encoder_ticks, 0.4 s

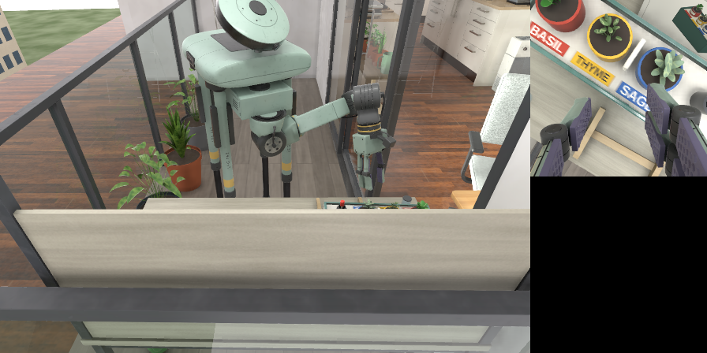R joints -86 103 56 116 75 99 -42, 628 162 200, 33 3 -95, 10 -100 1, 48. Torso joints 619. Base. Camera 1230 -437 807, -74 31 -59, 40 92 -3
1072,3219,2686,3373,2900,3173,1567,48,619,0,0,2048

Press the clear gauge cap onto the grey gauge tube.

966,3224,2767,3346,2965,3131,1512,48,619,0,0,2048
